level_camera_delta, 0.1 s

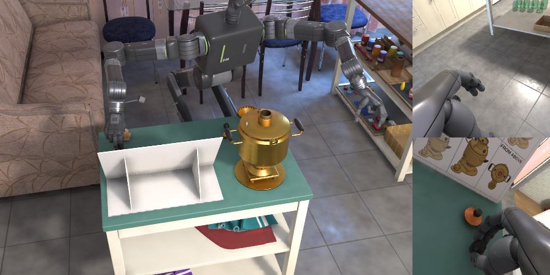R -345 1218 1446, 0 100 0, -5 0 -100, 18, tips 15 31 124, 24 63 125, 6 64 125, -10 40 60, -21 39 54. L 653 1117 1476, -12 92 -37, -95 0 30, 72, tips 15 -3 124, 24 -90 125, 6 -90 126, -10 -40 66, -21 -39 59. Base. Camera 1975, 0 63 77, 100 0 0

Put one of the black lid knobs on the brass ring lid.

R529468499500498500485t501512496i499494498m500494498r500501498l500500499 L500500500500500500501t500501500i500500500m500500500r500500500l500500499
